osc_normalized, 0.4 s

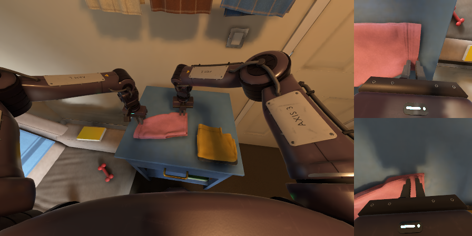R 588 -42 21, 0 0 -100, -4 -100 0, 12. L 525 206 24, 0 0 -100, 14 99 0, 12. Base. Camera 131 0 583, 60 -1 -80, -2 -100 0

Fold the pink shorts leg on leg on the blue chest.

[-0.003, -0.004, -0.039, 0.000, 0.000, 0.000, 0.79, 0.000, 0.003, -0.050, 0.000, 0.000, 0.000, 0.78, 0.000, 0.000, 0.000]
